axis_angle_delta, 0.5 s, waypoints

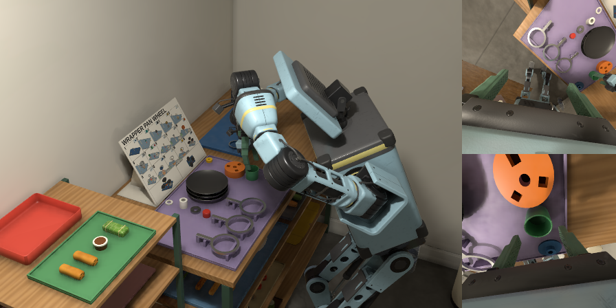R 344 -348 906, -23 13 -97, -50 -86 0, 71. L 425 76 1266, 0 0 -100, 0 -100 0, 110. Base. Camera 573 1596 2193, -6 -84 -54, -100 7 0

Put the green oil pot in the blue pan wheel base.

right position: 0.2 -0.2 -3.6; rotation: 0.27 0.95 0.13 0.2
left position: 0.0 0.0 0.0
base: 0.0 0.0 0.0
